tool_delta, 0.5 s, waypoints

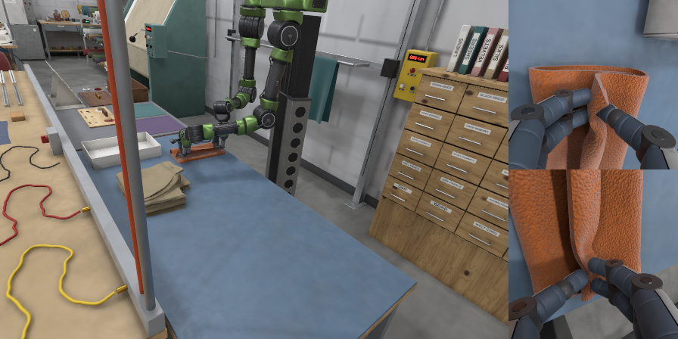R -156 695 1552, -29 89 35, -53 -45 72, 0, tips 0 -14 144, 12 3 148, -12 4 146. L -328 695 1424, -29 89 35, -53 -45 72, 1, tips 0 9 145, 12 -9 145, -12 -9 146. Base. Camera 737, 4 47 88, 100 -8 0

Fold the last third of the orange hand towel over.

R499494504498500500499t500522489i500478488m500482490 L500494504498500500499t500475486i500517492m500518492 B500500500
